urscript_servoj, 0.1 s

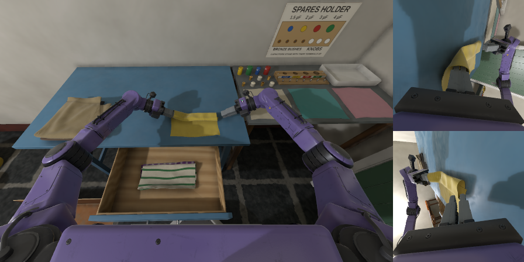R joints 61 35 116 55 -29 -87 -163, 621 -144 841, -1 86 -51, 18 -50 -85, 9. L joints 61 34 112 57 -29 -80 -164, 620 113 833, 1 -87 -50, -17 -49 85, 2. Torso joints 694. Base. Head 0 55. Camera 122 0 1399, 57 0 -82, 0 -100 0
servoj([1.0631, 0.6038, 2.0313, 0.9558, -0.5011, -1.5240, -2.8367]) # right
rq_move(230) # right
servoj([1.0697, 0.5884, 1.9592, 1.0033, -0.5068, -1.3920, -2.8610]) # left
rq_move(250) # left
set_torso([0.694])
set_base([0.000, 0.000, 0.0000])
set_head([0.0000, 0.9595])

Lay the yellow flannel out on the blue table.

rq_move(229) # right
servoj([1.0700, 0.5877, 1.9587, 1.0017, -0.5062, -1.3924, -2.8615]) # left
rq_move(236) # left
set_base([0.000, 0.000, -0.0003])
